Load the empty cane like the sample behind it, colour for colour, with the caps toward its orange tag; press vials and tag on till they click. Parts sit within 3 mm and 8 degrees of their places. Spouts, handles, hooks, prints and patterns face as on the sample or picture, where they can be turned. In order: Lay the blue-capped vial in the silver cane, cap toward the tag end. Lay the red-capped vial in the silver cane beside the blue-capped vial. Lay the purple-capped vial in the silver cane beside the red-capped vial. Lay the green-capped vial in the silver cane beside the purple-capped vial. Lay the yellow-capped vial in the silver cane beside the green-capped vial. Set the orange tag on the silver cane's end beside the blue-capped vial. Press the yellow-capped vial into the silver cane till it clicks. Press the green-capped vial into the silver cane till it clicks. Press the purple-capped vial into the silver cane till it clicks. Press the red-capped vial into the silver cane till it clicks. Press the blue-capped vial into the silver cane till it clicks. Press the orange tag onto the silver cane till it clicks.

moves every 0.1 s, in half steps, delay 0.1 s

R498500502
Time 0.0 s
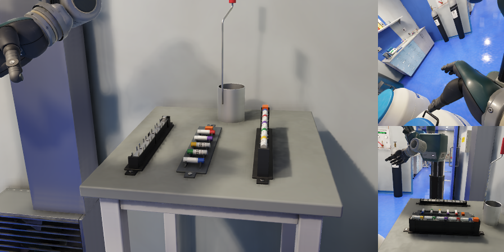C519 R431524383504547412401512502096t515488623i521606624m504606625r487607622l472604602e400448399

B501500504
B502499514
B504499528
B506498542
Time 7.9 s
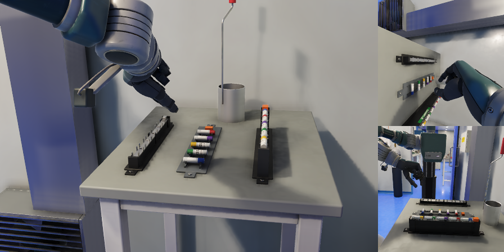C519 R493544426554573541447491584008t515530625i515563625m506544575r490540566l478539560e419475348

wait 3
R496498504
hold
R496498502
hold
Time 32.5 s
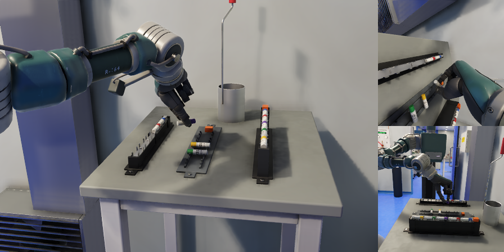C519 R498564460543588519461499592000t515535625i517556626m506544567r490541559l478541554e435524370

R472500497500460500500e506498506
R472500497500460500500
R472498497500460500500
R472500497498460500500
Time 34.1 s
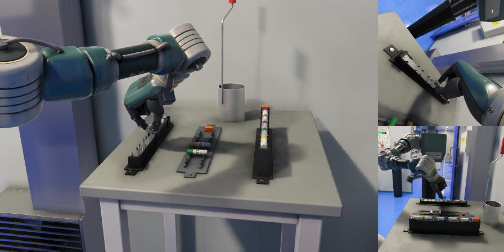C519 R480566458509588547402499521000t515535625i516556626m506544567r490542559l478541553e441523380

hold
hold
R496504502
R496508502498502500500
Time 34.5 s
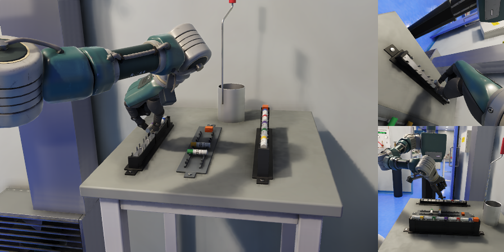C519 R480566458509588547402499521000t515535625i516556626m506544567r490542559l478541553e441523380

R496512502498504500500
R498516502
R498516502
R498512504t501505498
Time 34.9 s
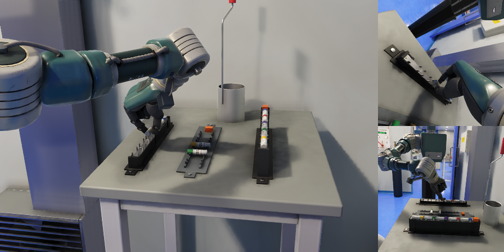C519 R480569458510588546403499523000t515535625i516556626m506544567r490542559l478541553e440524380

R498508504t500502499i500498499
R498504502t500499500i500501500
hold
Rt501498500i500502500
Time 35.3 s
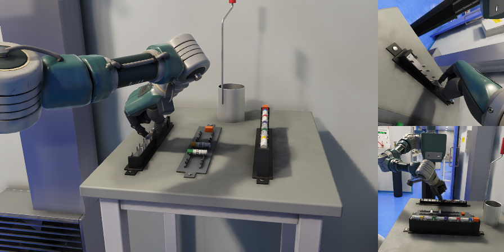C519 R480571458510588546403499523002t515533625i516557626m506544567r490542559l478541553e440525380

Rt501498500i500503500
Rt500496500i499505500
Ri499505500m500500502r500500502l500500502
Rt499499500l500500503
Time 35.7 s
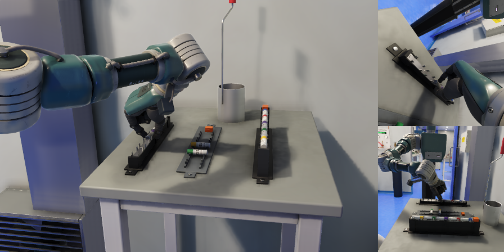C519 R480571458510588546403499523007t516530625i516561626m506544567r490542559l478541554e440525380

R498494502m500500502
R498488502m500500502r500500502
R498482502m500500502l500500502
R498480502500504500500m500500502r500500502
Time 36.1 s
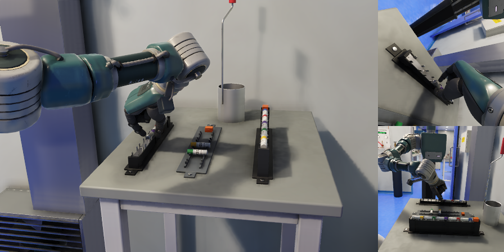C519 R480569458510588546403499523008t515530625i515563626m507544570r490542562l478541556e440524380

R502480500500512500500m500500502r500500502
R506482496500518500500m500500502
R508486492502528502500m500500502r500499502l501499501
R510494490504534502500m500500502
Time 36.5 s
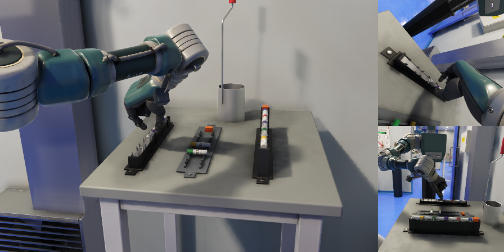C519 R481565457514588545405498532009t515530625i515563626m507544572r490542564l478541558e439524377

R514498488504538502500e483502468
R520500488502540502500r500499501l500499501
R520500486502540502500
R520500486504540502500
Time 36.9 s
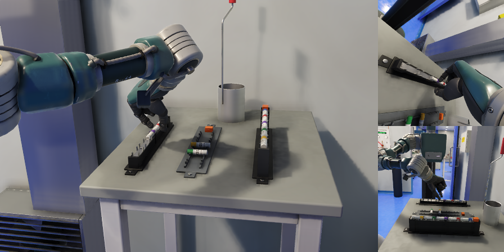C519 R486565454524588541418496557008t515530625i515563626m507544574r490540566l478539559e435524370

R520498486504540502500
R520498486504540502500
R522500487504540502500
R520500486504538502500e483496476
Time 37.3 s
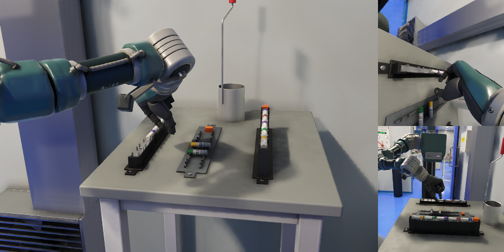C519 R491565451533587535438492578008t515530625i515563626m507544574r490540566l478539560e430526364

R522500487502538502500
R522498487502540502500
R522500487502540502500
R520502486504540502500
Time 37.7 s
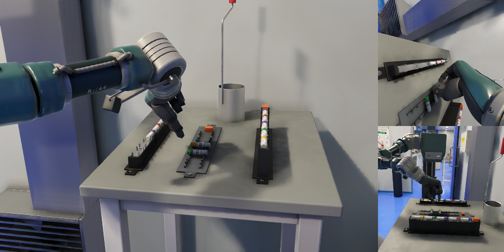C519 R497565447540588526464489592008t515530625i515563626m507544574r490540566l478539560e427525360

R520504488504540502500
R522506487502540502500
R520508488502540502500
R518508490504538502500
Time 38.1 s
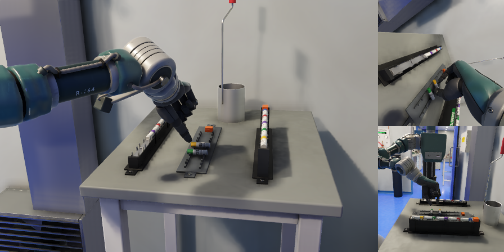C519 R502566443544588515492487599008t515530625i515563626m507544574r490540566l478539560e424524357

R514508492504534502500
R512506494502530502500e498494496
R508504498500522500500
R504502500500514500500
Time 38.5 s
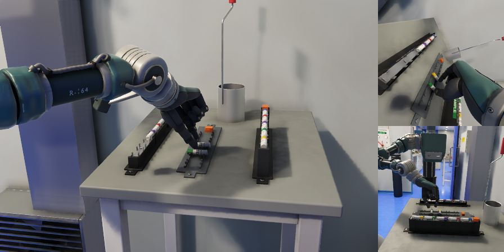C519 R505568441545589507516485598008t515530625i515563626m507544574r490540566l478539560e424523356

hold
hold
hold
R498508502
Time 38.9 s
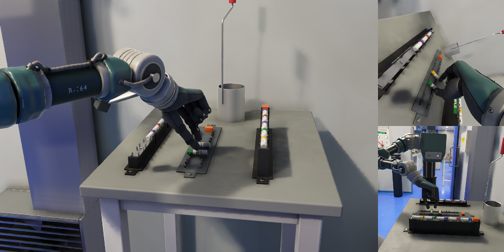C519 R506568441545589505520484597008t515530625i515563626m507544574r490540566l478539560e424524356

R496516502
R496524502
R498524502t500505500i500496500
R498518504t500507500i501494500
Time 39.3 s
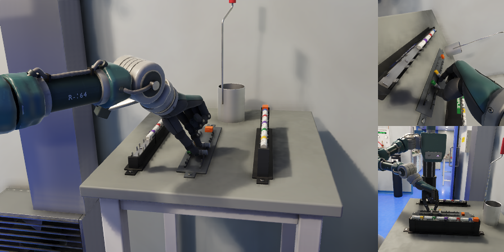C519 R506573441545589505520485597007t515531625i515563626m507544574r490540566l478539560e423526357

R498510502t500507500i501494500
Ri501494500
R498502502t501501499i501494500
Rt501506498i501494498l501500499
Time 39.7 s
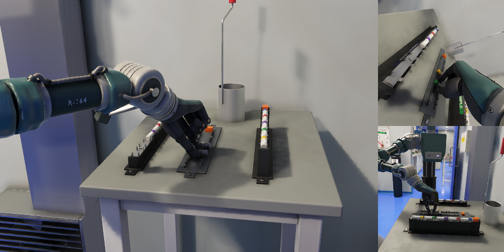C519 R505574441545589505520484597001t514535625i516558627m507544574r490540566l478539560e423526357

Rt502509497i501493497m500500497r500500497l501501497
hold
R498498502m500500497r500500497
R498492502m500500497r500500497l500500498
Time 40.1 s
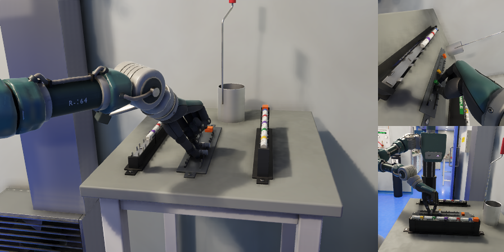C519 R506574441545589505520485597000t514536625i516557626m507544571r490540563l479540557e423526357

R498482504500502500500t501506498i501494498m500500497l500500498
R496476504500506500500i501495498r500501498
R492472504500512500500
R488472506500520500500t501506499
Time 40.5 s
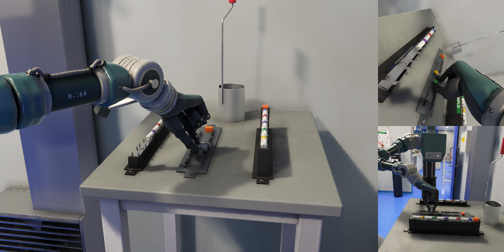C519 R505570441545589503524485596000t515536624i516558626m507544568r490541561l479540555e423525356

R484472508498530500500
R480476512498536500500
R476480513500540498500
R474486513500540498500
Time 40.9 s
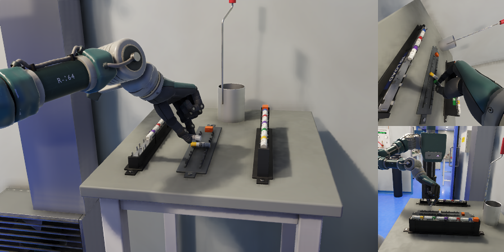C519 R501565442544589492547485587000t515536625i516558626m507544568r490541560l479540555e422528357

R474492511500540500500
R474496511500540500500
R474498511500542500500
R474498513500542498500e513526534
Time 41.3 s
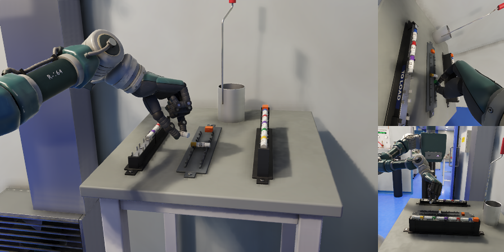C519 R496564443540589479570485570000t515536625i516558626m507544568r490541560l479540555e423535363

R474498513498540498500
R474498511498540500500
R472500511498540500500
R472500511500540500500
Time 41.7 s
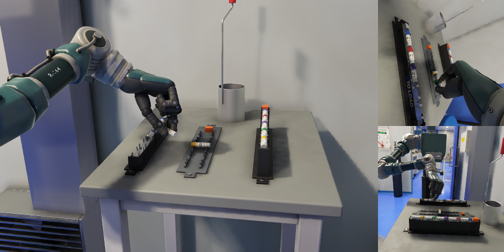C519 R490564445532589468587485546000t515536625i516558626m507544568r490541560l479540555e426541372

R474500511500540500500
R474500511498540500500
R474502511498540500500
R476504509498538500500t501507498i500494498
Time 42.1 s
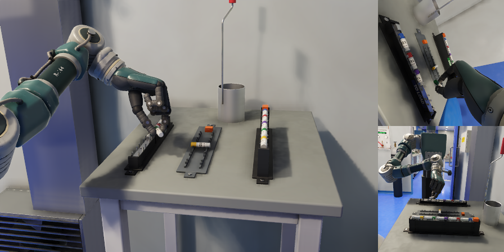C519 R484564447521589461597485519000t515536625i516558626m507544568r490541560l479540555e429546383

R482504508498528502500t501506498l500501499e511506536
R488502506500518500500
R494500504500512500500i501495499
R492500504498512500500
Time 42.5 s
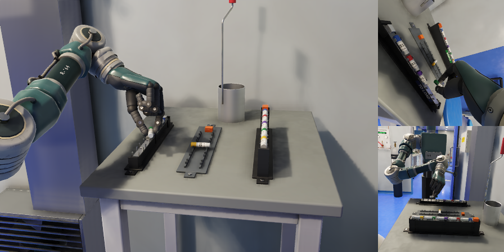C519 R481565447514589458599486503000t515536625i516558626m507544568r490541560l478541554e430547389

R495492522502506498500e479542546
R499490530504504496500e420604600
R490502502498516500500e381622627
R482512484494528504500e414574598
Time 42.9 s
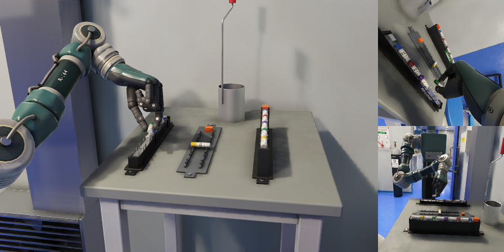C519 R481564450511590458599485495000t515536624i516558626m507544568r490541560l478541554e417563407

R484512488496528502500e467524553
R494504498498520498500e493504528
R496502502498512500500
hold
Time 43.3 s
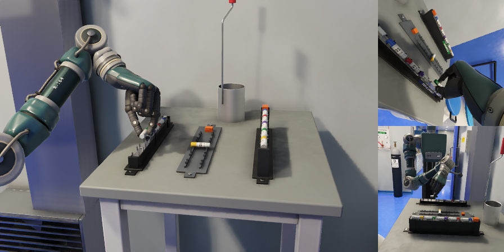C519 R478566448503589455597487480000t515536624i516558626m507544568r490541560l478541554e412567415

hold
R498500502500500498500
R498500502
hold
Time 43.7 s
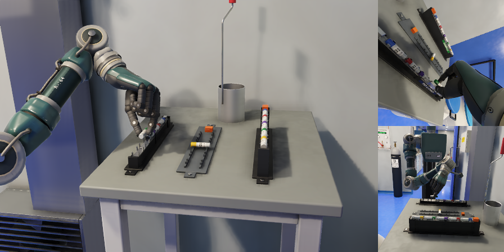C519 R478566448503589455597486480000t515536624i516558626m507544568r490541560l478541554e412567415

R498500502
R498506502500498500500
R496512500t501505499i501493498l500499501
R496516500498498500500
R498516500498498500500
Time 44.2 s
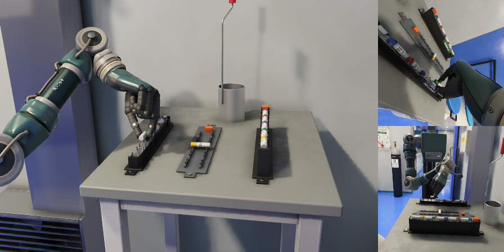C519 R478568448504589455597486481000t515536625i516557626m507544568r490541560l478540555e411567415

R500516502
R498512502t500504499i500497499
R498508502t500501500i500499500
Rt500499500i500501500
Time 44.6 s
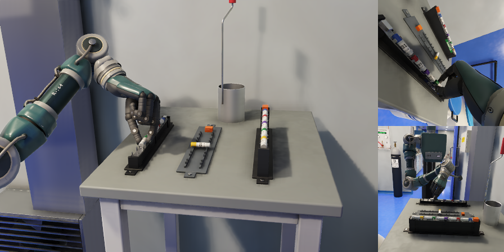C519 R478571448504589454597486481000t515535625i516558626m507544568r490541560l478540555e410568414

Rt500498500i500501500
Rt500498500i500502500
Rt500497500i500502500
Rt500495500i499505500m500500502r500500501l500500501
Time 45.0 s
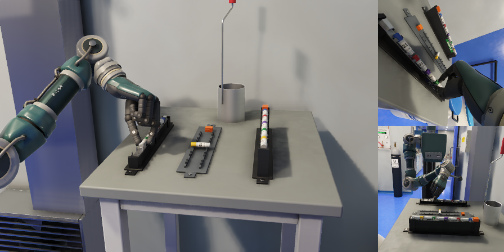C519 R478571448504589454597486481003t514533625i516560626m507544568r490541560l478540555e409568414

Rt500497499i499504499m500499503r500500502l500500502
R498496500t501498499m500500505l501499503
R498492500t501500500m500499503r500500502
R498486502m499500502r500500502l500500502
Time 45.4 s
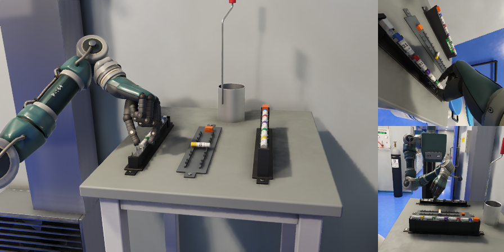C519 R478571448504589454597486481008t515530624i515563625m507543572r490541562l479539557e410568414

R498480502500498500500m499500501l500500502
R500476502500494500500m500501501r500500502
R504476502500488500500
R508482502500480500500
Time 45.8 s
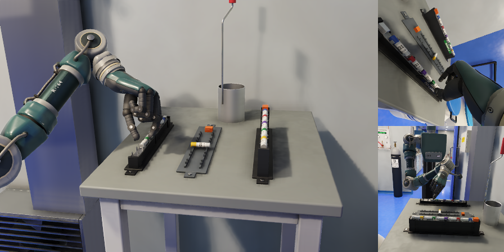C519 R478567448505589455598486484009t515530625i515564625m506543574r490541565l479539560e411567414

R510490502500472500500r500499501
R514496502500466500500
R518498502500464500500
R520498502500464500500
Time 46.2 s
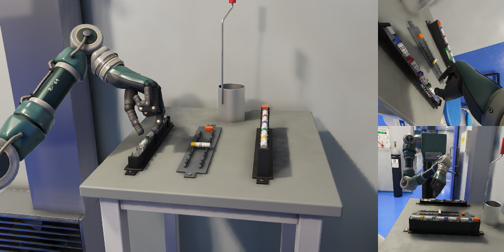C519 R482565448515589457599486505009t515530625i515564625m507544574r490540566l479539560e411567407

R522500503500464500500
R522500505500462500500
R522500503502462500500
R522500503502464500500
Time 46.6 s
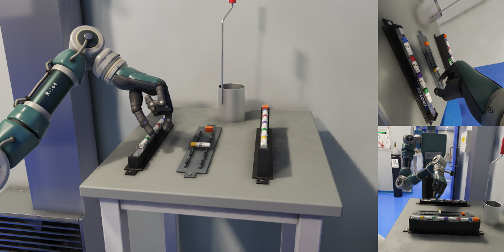C519 R487565449526589462594486532009t515530625i515564625m507544574r490540566l479539560e411566399

R522500503500464500500
R524500503500464500500
R524500503500462500500
R524500501500462500500
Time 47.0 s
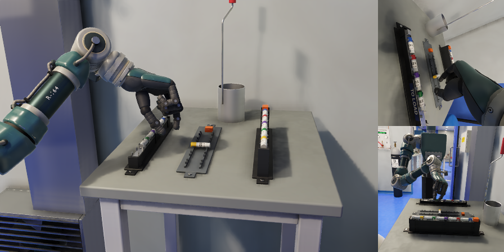C519 R493565450534589471582486555009t515530625i515564625m507544574r490540566l479539560e413563391

R524500501502464500500
R522500501502464500500
R522502503500464500500
R524504503500462500500
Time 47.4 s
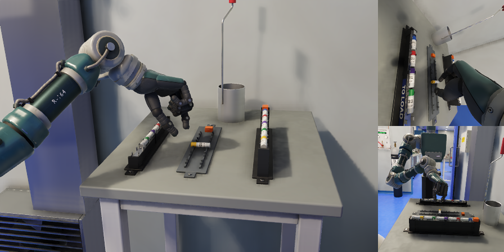C519 R498565450541589482564486575009t515530625i515564625m507544574r490540566l479539560e415558384

R524506501502462500500
R524508501502464500500
R522508501500464500500
R518508500500466500500
